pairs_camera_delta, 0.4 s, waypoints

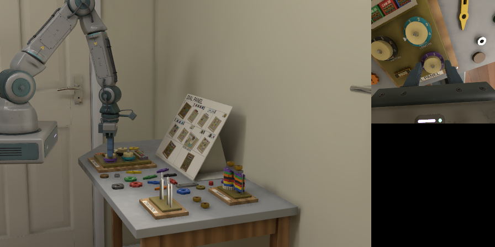R -291 111 1904, -2 98 17, 7 18 -98, 48. Base. Camera 513, 1 -98 -18

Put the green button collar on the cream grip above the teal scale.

position x=+60 y=-9 z=-70 rotation rx=-0.1 ry=+6.8 rz=+0.8 | base forward=+0 left=+0 turn_left=+0.0
